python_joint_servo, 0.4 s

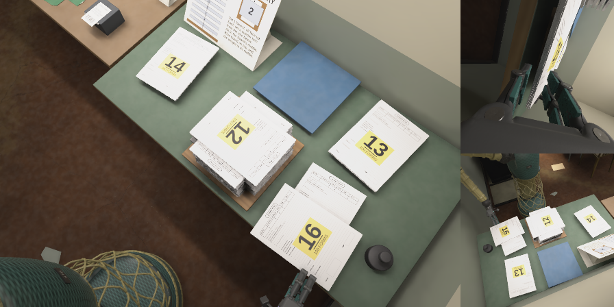R joints 149 49 -24 124 -50 47 77, 665 -530 54, 92 11 -38, 37 4 93, 33. Torso joints 617. Base. Camera 568 -405 1160, 22 28 -93, 67 -74 -7
arm.servo_j([2.604, 0.854, -0.412, 2.163, -0.866, 0.828, 1.346])
arm.gripper.move(0.033)
torso.move(0.617)
base.move(0.000, 0.000, 0.000)

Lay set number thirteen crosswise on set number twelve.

arm.servo_j([2.730, 0.770, -0.531, 2.234, -0.902, 0.797, 1.425])
arm.gripper.move(0.060)
torso.move(0.618)
base.move(0.000, 0.000, 0.001)
